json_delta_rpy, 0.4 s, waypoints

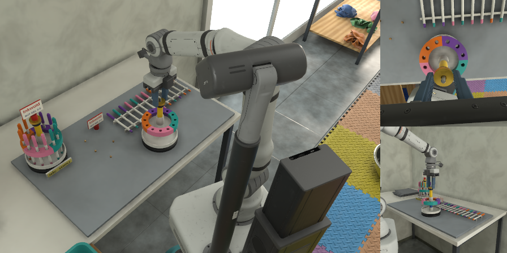R 416 134 208, 0 0 -100, 42 -91 0, 35. Base. Camera -465 499 1033, 62 -35 -70, -43 -90 6

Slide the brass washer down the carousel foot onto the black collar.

{"arm": {"position": {"x": 0.0, "y": 0.2, "z": 0.2}, "grip": 0.42}}
